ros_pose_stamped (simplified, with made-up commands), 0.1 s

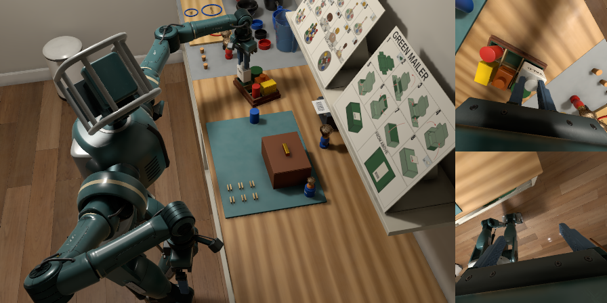R 259 -372 1119, 0 0 -100, 0 -100 0, 110. L 378 659 973, 0 0 -100, -69 72 0, 25. Base. Camera 430 -1031 2242, -6 68 -73, 100 4 -4
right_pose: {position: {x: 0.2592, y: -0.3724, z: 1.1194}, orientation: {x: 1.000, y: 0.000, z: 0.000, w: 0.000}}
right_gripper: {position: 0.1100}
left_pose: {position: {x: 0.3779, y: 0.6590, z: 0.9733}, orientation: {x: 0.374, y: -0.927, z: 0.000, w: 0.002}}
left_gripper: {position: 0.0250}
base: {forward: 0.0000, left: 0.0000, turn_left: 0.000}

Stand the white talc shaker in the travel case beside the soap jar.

right_pose: {position: {x: 0.2592, y: -0.3727, z: 1.1191}, orientation: {x: 1.000, y: 0.000, z: 0.000, w: 0.000}}
left_pose: {position: {x: 0.3789, y: 0.6584, z: 0.9707}, orientation: {x: 0.374, y: -0.927, z: 0.000, w: 0.001}}
left_gripper: {position: 0.0000}
base: {forward: 0.0000, left: 0.0001, turn_left: 0.000}
